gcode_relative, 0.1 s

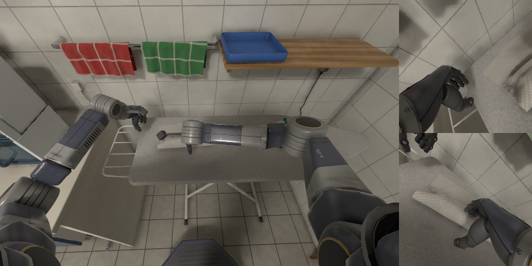R 530 11 926, 1 0 -100, 100 0 1, 76, tips 15 1 125, 21 92 125, 4 93 125, -13 93 121, -28 94 107. L 629 232 951, 0 0 -100, -99 17 0, 36, tips 15 -21 124, 21 -72 125, 4 -73 125, -12 -73 122, -27 -75 109. Base. Camera 111 -4 1494, 64 -4 -77, -7 -100 0

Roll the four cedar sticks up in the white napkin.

T1 G91 G1 X0.3 Y0.0 Z2.8 A0.0 B0.0 C0.0 S75.6
T2 G91 G1 X0.0 Y0.0 Z0.0 A0.0 B0.0 C0.0 S36.4
